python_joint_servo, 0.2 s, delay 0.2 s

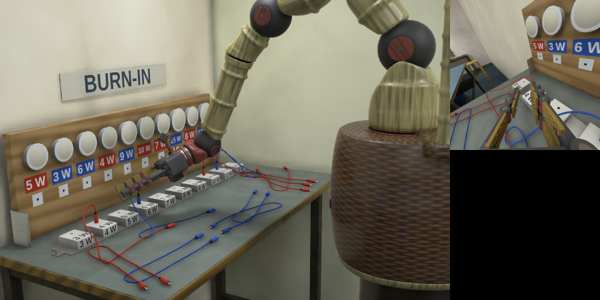R joints 20 37 66 52 108 59 39, 751 -17 894, 70 62 -35, 58 -79 -23, 26. Torso joints 335. Base. Camera 238 1284 1309, 17 -96 -22, -98 -17 -3
arm.servo_j([0.344, 0.652, 1.148, 0.910, 1.887, 1.037, 0.677])
arm.gripper.move(0.026)
torso.move(0.335)
base.move(0.000, 0.000, 0.000)

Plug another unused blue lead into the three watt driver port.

arm.servo_j([0.306, 0.705, 0.766, 1.019, 0.977, 0.994, 1.482])
